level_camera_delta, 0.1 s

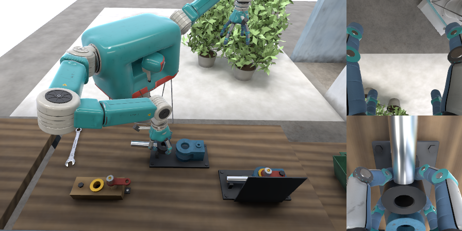R -47 648 474, -2 100 0, 72 2 70, 52, tips 0 -23 122, 22 0 123, 0 42 123, -42 0 123. L 301 378 921, 0 100 0, -72 0 -70, 126, tips 0 73 123, 73 0 123, 0 -73 123, -73 0 123. Base. Camera 727, 1 70 71, 100 -1 0

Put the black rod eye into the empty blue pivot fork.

R513506502500500505485t500525486i465498476m502461484r540498484 L500500501500500500500 B500500500
